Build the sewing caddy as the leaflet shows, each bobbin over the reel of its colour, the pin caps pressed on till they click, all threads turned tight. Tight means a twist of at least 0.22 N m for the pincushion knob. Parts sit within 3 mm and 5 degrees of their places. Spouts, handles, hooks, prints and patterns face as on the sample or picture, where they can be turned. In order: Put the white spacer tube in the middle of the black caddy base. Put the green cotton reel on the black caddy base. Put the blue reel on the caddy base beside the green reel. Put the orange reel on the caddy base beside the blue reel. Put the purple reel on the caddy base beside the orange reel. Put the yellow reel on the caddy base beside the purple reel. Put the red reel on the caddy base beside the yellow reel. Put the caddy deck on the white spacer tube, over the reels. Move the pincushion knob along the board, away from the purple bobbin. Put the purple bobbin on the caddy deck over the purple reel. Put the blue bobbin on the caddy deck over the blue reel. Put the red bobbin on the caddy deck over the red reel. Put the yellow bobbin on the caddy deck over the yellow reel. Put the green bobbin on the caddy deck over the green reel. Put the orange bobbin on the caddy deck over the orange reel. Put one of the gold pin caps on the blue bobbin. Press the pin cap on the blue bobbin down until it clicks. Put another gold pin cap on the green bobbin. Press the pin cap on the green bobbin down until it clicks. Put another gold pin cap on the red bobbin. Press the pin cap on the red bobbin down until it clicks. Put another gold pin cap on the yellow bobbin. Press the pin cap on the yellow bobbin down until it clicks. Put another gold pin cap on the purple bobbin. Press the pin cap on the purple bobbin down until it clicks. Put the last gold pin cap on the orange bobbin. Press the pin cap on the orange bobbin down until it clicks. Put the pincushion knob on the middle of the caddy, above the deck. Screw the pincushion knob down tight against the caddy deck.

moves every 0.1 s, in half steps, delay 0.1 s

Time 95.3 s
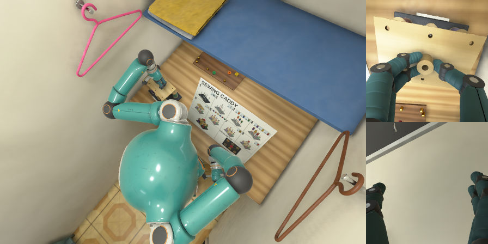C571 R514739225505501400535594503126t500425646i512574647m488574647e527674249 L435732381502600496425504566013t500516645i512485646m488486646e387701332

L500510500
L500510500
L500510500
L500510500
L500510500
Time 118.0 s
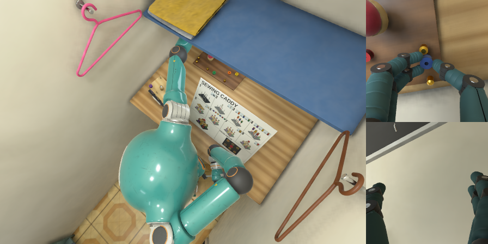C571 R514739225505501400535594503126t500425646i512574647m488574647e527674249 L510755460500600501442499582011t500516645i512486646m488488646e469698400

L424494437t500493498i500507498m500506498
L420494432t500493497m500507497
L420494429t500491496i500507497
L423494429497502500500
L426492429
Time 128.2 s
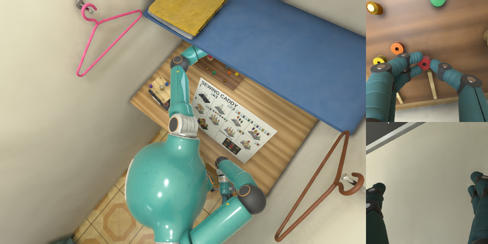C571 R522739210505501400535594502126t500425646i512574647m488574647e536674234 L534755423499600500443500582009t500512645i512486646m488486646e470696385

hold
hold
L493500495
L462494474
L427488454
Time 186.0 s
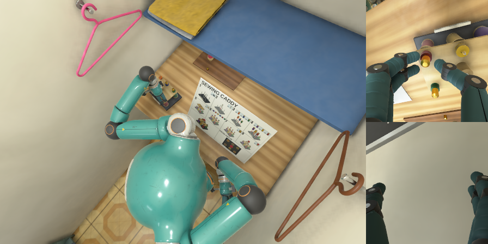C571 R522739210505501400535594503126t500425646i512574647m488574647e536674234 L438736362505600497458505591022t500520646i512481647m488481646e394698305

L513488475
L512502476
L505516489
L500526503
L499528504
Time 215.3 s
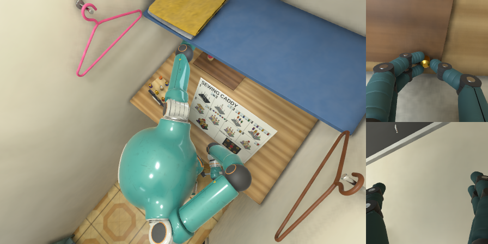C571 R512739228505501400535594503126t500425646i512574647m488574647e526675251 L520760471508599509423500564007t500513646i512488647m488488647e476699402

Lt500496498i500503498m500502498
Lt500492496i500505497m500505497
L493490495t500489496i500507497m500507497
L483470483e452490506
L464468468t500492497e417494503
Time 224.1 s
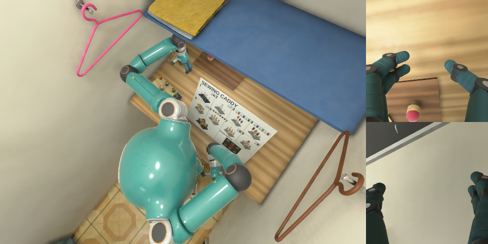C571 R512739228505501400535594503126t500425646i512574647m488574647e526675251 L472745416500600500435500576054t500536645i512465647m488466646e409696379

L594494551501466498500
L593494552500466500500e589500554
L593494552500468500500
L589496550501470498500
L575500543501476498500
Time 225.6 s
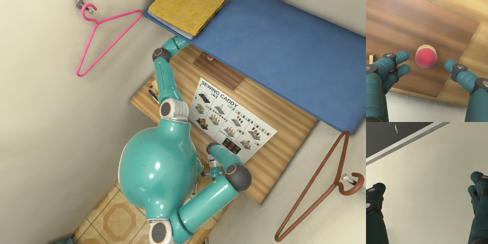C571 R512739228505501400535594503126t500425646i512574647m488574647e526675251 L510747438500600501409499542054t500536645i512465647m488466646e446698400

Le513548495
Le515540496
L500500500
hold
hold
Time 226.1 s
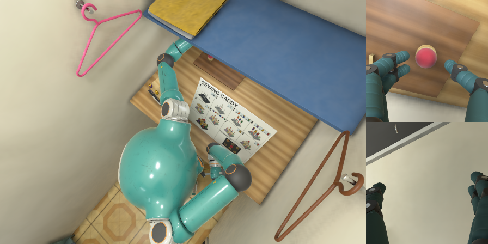C571 R512739228505501400535594503126t500425646i512574647m488574647e526675251 L510747437500600501409499542054t500536645i512465647m488466646e450709399

hold
L501518503498500499500t500496500i500504500m500504500
L502536504t500495500i500505500m500505500e493494500
L501538503t500495500i500505500m500505500e487482501
L500530500t500495500i500505500m500505500e487480501
L498518499t500495500i500505500m500505500
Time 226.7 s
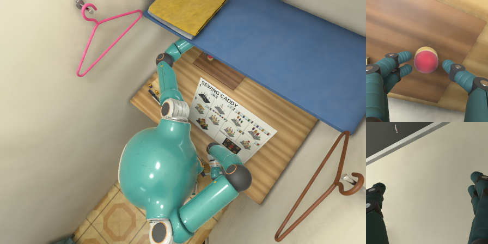C571 R512739228505501400535594502126t500425646i512574647m488574647e526675251 L510752438500600500409500542045t500532645i512469647m488470647e448707399

Lt500495500i500505500m500505500
L500500500t500495500i500505500m500505500
Lt500495500i500505500m500505500
Lt500499500i500501500m500501500
Lt500493498i500505498m500505498
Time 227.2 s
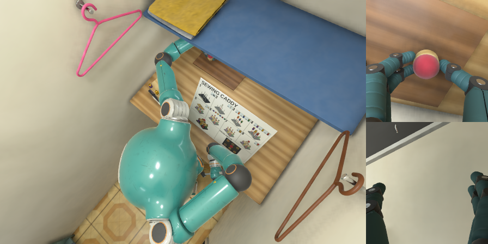C571 R512739228505501400535594503126t500425646i512574647m488574647e526675251 L510755438500600500409500542034t500526646i512475647m488475647e447706399

L498498499t500486495i500511496m500510496
L489480492t500481493i500514495m500514495e484484499
L473464479500498500500i500513496m500513496e465464498
L448470459500496500500e437462485
L427486444498494499500i500514496m500513496e415472472
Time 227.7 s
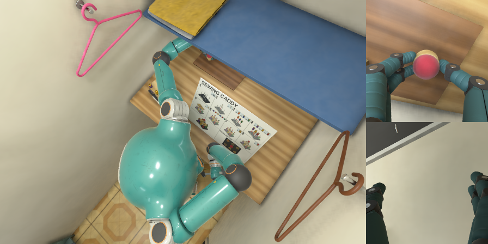C571 R512739228505501400535594502126t500425646i512574647m488574647e526675251 L507751436500600500409500541031t500525645i512476646m488477646e443702399

L417492437498492499500e408490460
L415494433499492502500e411502453
L416494435499492502500e417506447
L418488436497492501500e419502441
L417480437497492501500e424496437
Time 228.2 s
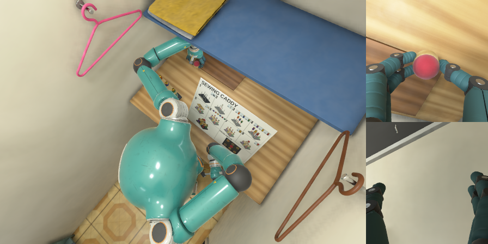C571 R512739228505501400535594503126t500425646i512574647m488574647e526675251 L486747419500600501406500535031t500525645i512476646m488477646e419700387

L417472440500492500500e426490431
L422462441500492500500
L425454443497492501500
L427446447497492501500
L429442448499492502500
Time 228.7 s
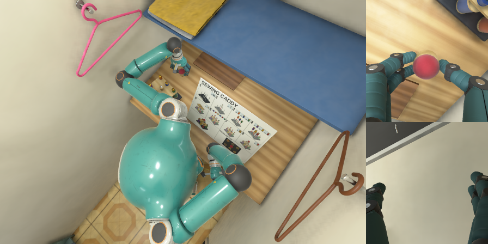C571 R512739228505501400535594502126t500425646i512574647m488574647e526675251 L464738402500600500404500528031t500525645i512476646m488477646e399697368

L427446447499492502500
L427454444497492501500
L425464443497492501500
L428474445500492500500e475504407
L445492457e483514423
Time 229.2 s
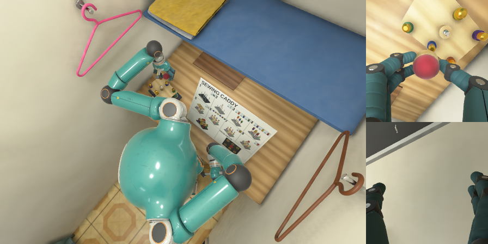C571 R512739228505501400535594503126t500425646i512574647m488574647e526675251 L444725387500600500402500520031t500525645i512476646m488477646e387690344

L466506472497498501500e493514454
L484508489
hold
hold
hold
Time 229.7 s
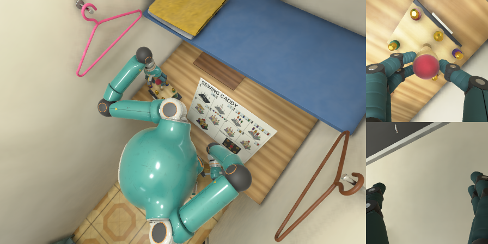C571 R512739228505501400535594503126t500425646i512574647m488574647e526675251 L435724380500600500402500518031t500525645i512476646m488477646e385693332

L500502500502500501500
L500506500504500501500
L502510501
L500510500
L500510500
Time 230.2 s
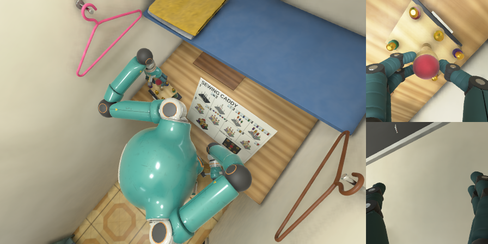C571 R512739228505501400535594503126t500425646i512574647m488574647e526675251 L435726380500600501402500518031t500525645i512476646m488477646e385694332

L500510500
L502512501
L500512500
L500508500
hold
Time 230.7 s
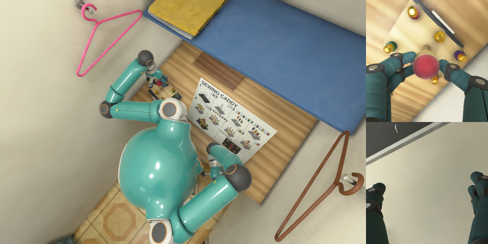C571 R512739228505501400535594503126t500425646i512574647m488574647e526675251 L435729380500600501402500518031t500524645i512476646m488477646e385697331

hold
L499502502500542500500
L499502502501586498500t500481493m500514496
L499502502503602499500e503524502
L499502502502604501500
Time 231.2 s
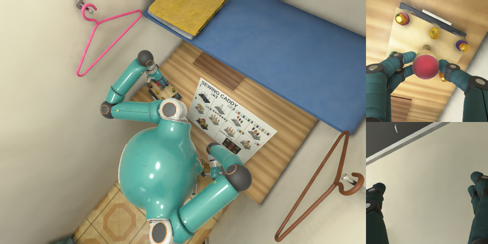C571 R512739228505501400535594503126t500425646i512574647m488574647e526675251 L435729381501600501417500555031t500524645i512476646m488476646e385698331

L499502502500604500500e501504503
L499502502500604500500e498494499
L499502502502604501500
L499502502502604501500
L499502502501604498500e500498500
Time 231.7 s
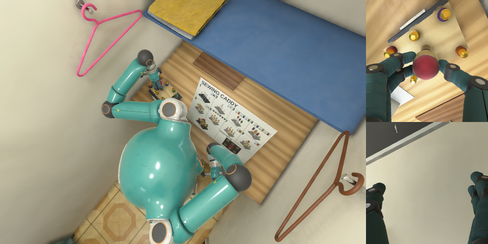C571 R512739228505501400535594503126t500425646i512574647m488574647e526675251 L436729381501600500499500600031t500524645i512476646m488476646e386700333

L499502502501604498500e498488496
L499502502502604501500
L499502502502604501500
L498502503501604498500e502502504
L498502503501604498500e498490496
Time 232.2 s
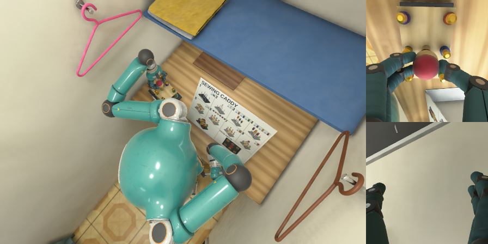C571 R512739228505501400535594503126t500425646i512574647m488574647e526675251 L436729381501600499583500556031t500524645i512476646m488476646e386700334

L499502502503602499500
L498502503503602499500
L498502503501604498500e500494500
L499502502500604500500
L499502502502604501500
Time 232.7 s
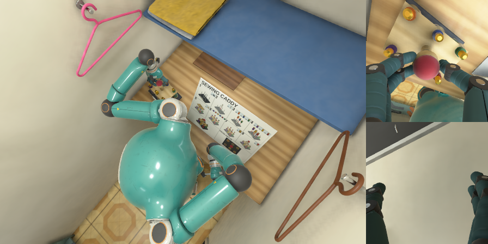C571 R512739228505501400535594503126t500425646i512574647m488574647e526675251 L436729380500600498596499473031t500525645i512477646m488477646e386699334

L499502502501604498500
L499502502501604498500e499496494
L499502502501604498500e497482491
L499502502500604500500
L499502502500604500500
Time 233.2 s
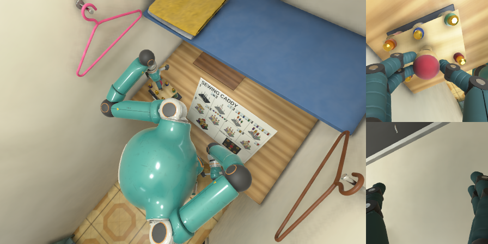C571 R512739228505501400535594503126t500425646i512574647m488574647e526675251 L436729380499600499531500405031t500525645i512477646m488477646e386698334

L499502502501604498500
L499502502501596498500
L501502503502560501500
L501502503502522501500
L501502503500504500500
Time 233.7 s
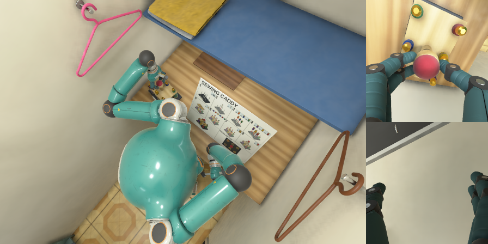C571 R512739228505501400535594503126t500425646i512574647m488574647e526675251 L436729380498600501449500414031t500525645i512477646m488477646e386702334

hold
L500500500500500500500
hold
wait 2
L501502503500496500500t500483495i500512497m500512497
L501502503500492500500t500493498i500505499m500505499
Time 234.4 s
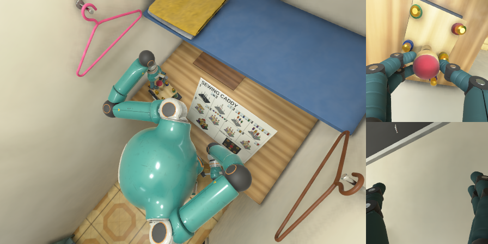C571 R512739228505501400535594503126t500425646i512574647m488574647e526675251 L436729380498600501449500414031t500525645i512477646m488477646e386702334

L501502503500486500500t500501500i500499500m500499500
L501502503500472500500t500502500i500498500m500498500
L499502502500442500500t500502500i500497500m500497500
L500502500498412499500t500502500i500497500m500497500
L502500501498400499500
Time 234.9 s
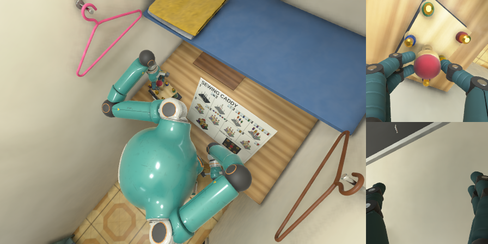C571 R512739228505501400535594503126t500425646i512574647m488574647e526675251 L435729380498600500480500402037t500528645i512474646m488474646e386700334

L502500501500398500500i500498500
L502500501500398500500m500498500e498484496
L500500500500398500500i500499500
L500500500500396500500i500499500
L498500499497396501500t500501500
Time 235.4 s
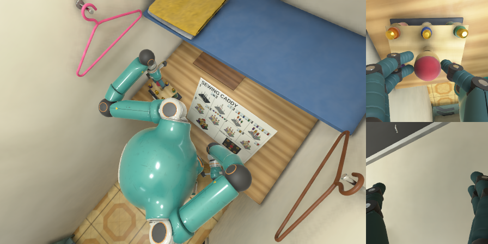C571 R512739228505501400535594503126t500425646i512574647m488574647e526675251 L436729381499600499569500428041t500529645i512472646m488472646e385695333

L500500500498398499500i500499500
L499500502500398500500e498486492
L499500502499398502500m500499500
L500500500499398502500e499492497
L500500500500398500500e499504494
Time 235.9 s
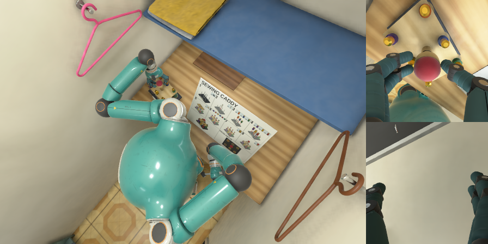C571 R512739228505501400535594503126t500425646i512574647m488574647e526675251 L436729381500600498599500516042t500530645i512471646m488471646e385690331

L498500499500396500500e499506494
L498500499500396500500e498502492
L500500500500398500500e501500496
L500500500498398499500e501500496
L498500499497398501500e499502497
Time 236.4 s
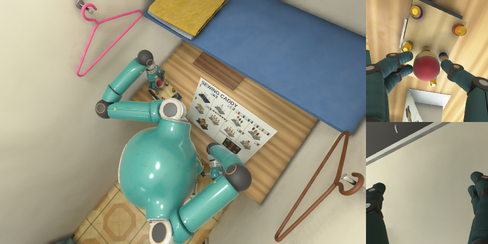C571 R512739228505501400535594503126t500425646i512574647m488574647e526675251 L436729381502600500543499590042t500530645i512471646m488471646e384690329

L498500499499398502500e499502497
L500500500500398500500e499500497
L500500500500396500500e499500497
L498500499497396501500e500500500
L501500498497398501500e501500503
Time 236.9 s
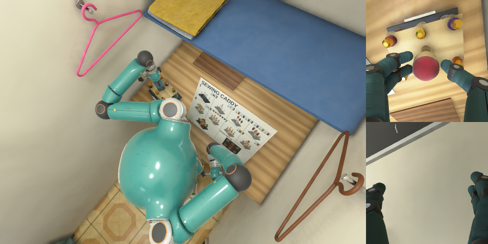C571 R512739228505501400535594503126t500425646i512574647m488574647e526675251 L435730381501600501450499586042t500530645i512471646m488471646e384690328

L501500498500398500500e500500500
L500500500500398500500e500500500
L500500500500398500500e502500504
L501500498497398501500e501500506
L501500498498404499500e501500503
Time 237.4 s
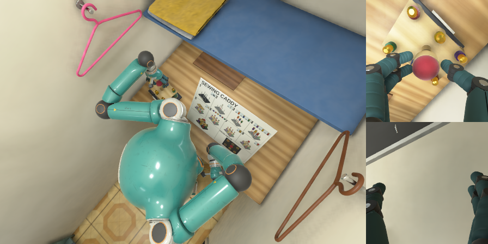C571 R512739228505501400535594503126t500425646i512574647m488574647e526675251 L435729380500600502400499508042t500530645i512471646m488471646e384690328

L500500500500440500500
L500500500500478500500
hold
hold
L500500500500502500500t500496500i500504500m500504500
L500500500500504500500
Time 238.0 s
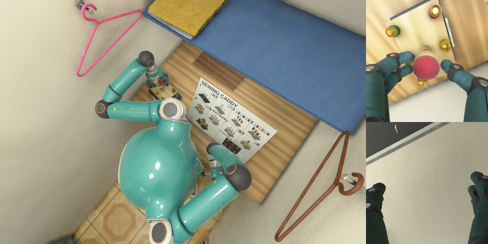C571 R512739228505501400535594503126t500425646i512574647m488574647e526675251 L435729380499600501404500472042t500530645i512471646m488471646e384690329

L500500500500506500500t500496500i500505500m500504500
L500500500500514500500t500496500i500504500m500504500
L500500500500548500500t500501500i500505500m500504500
L498500499500584500500t500499500i500501500m500500501e501522503
L499500502503600499500t500492498i500505499m500505499
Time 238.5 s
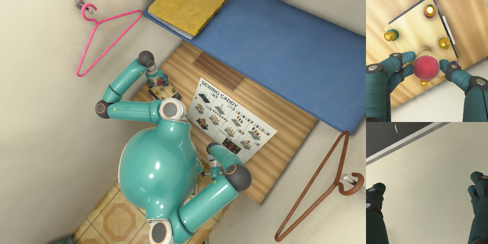C571 R512739228505501400535594503126t500425646i512574647m488574647e526675251 L435729380500600501401500490034t500527646i512475647m488475646e384691329

L499500502503602499500t500483495i500510497m500511497
L499500502500604500500t500480493i500515495m500515495
L499500502500604500500e505524511
L500500500502604501500t500481493i500516495m500516495
L500500500502604501500
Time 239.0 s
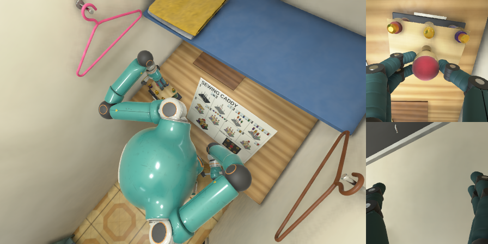C571 R512739228505501400535594503126t500425646i512574647m488574647e526675251 L435730380501600501427500569031t500524645i512476646m488476647e385697330

L500500500500606500500
L500500500500604500500e505522513
L500500500503604499500e502504504
L500500500503604499500e498488496
L500500500502604501500
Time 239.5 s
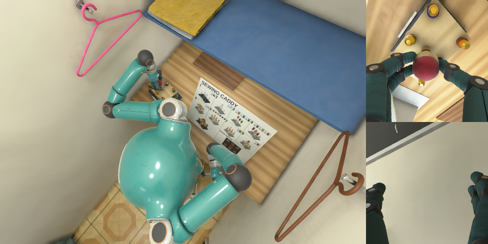C571 R512739228505501400535594502126t500425646i512574647m488574647e526675251 L436730381502600500516500599031t500524645i512477646m488476646e386701332

L500500500500604500500
L500500500500604500500e501498506
L500500500501606498500e498488499
L498500499501606498500
L498500499503604499500
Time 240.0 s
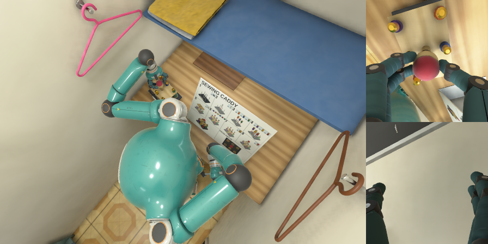C571 R512739228505501400535594503126t500425646i512574647m488574647e526675251 L436730381501600498595500532031t500524645i512477646m488476646e386699333

L500500500502604501500e499498502
L500500500500604500500e497486498
L498500499501604498500
L498500499501604498500
L498500499500604500500e500498500
